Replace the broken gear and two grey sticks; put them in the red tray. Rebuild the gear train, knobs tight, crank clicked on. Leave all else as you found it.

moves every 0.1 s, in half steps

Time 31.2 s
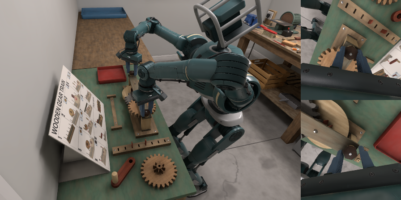C539 R479645483500600499414501550040e505596554 L503644400501600499417501445029e555562356

hold
hold
hold
hold
L501502498
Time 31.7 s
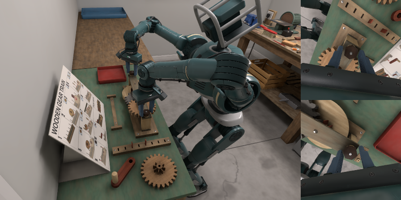C539 R479645483500600500414500551040e505595554 L503644400501600499417501445040e555562356

R500500500500528500500 L501502498500528500500
R500500500500574500500 L500500500500576500500
R501500498500610500500 L500500500500610500500
R501500498500622500500e503488499 L500502500500620500500e494528476
R500500500500624500500 L500500500500622500500
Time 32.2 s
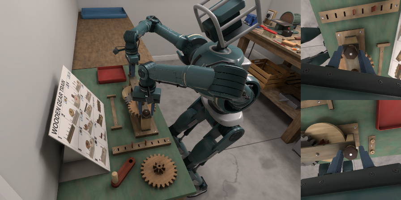C539 R479645483500600500475500597040e505594554 L503644400500600499402500521040e554567351

R500498500500624500500 L500500500500624500500
R500500500500624500500e504486499 L500500500498624499500
R500500500499624502500 L500500500498624499500
R500500500501624503500 L500500500500624500500
R500500500500624500500e503488497 L500502500500624500500e495526485
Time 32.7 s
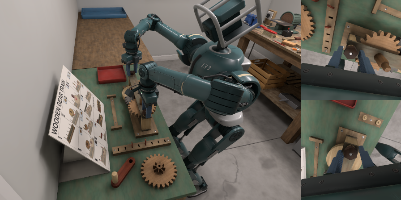C539 R479645483499600500577500564040e506591554 L503644400499600499476500597040e552575346

R498500499500624500500 L500502500500624500500
R499500502500624500500 L499500502500624500500
R500500500500624500500e503486497 L500500500498622499500
R500500500499624502500 L500500500498622499500
R500498500499624502500 L500500500500624500500e496518492
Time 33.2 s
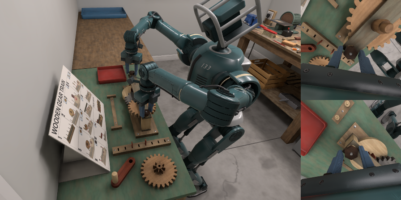C539 R479645483500600500591501459040e507587553 L503644400499600500577501564040e551582343

R500500500500624500500 L500500500500624500500
R500500500500624500500e505482493 L500500500500624500500
R500500500500624500500 L500500500498624499500
R500498500502624501500 L500500500498624499500
R500500500502624501500e504482495 L502500501500624500500e495516496
